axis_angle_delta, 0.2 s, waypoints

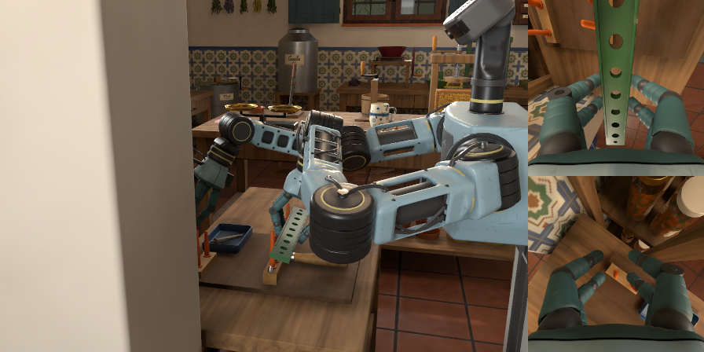R 671 67 166, 43 32 -85, 60 -80 0, 32, tips 19 -24 131, 19 24 131, -19 24 131, -19 -24 131. L 419 123 169, 26 1 -97, -96 -4 -26, 31, tips 19 23 130, 19 -24 131, -19 -24 131, -19 23 130. Base. Camera 209 1132 579, 25 -93 -27, -97 -26 -1

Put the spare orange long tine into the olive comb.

right position: 0.0 -0.1 0.1; rotation: 0.59 -0.67 0.44 0.7; gripper: 3.2; index: 0.0 0.0 0.0; middle: 0.0 0.0 0.0; ring: 0.0 0.0 0.0
left position: 0.0 -0.1 0.0; rotation: 0.99 0.11 -0.01 0.1; gripper: 1.6; thumb: 0.0 -3.1 -1.5; index: 0.0 4.9 -3.5; middle: 0.0 4.8 -3.5; ring: 0.0 -4.7 -3.1
base: 0.0 0.0 0.0
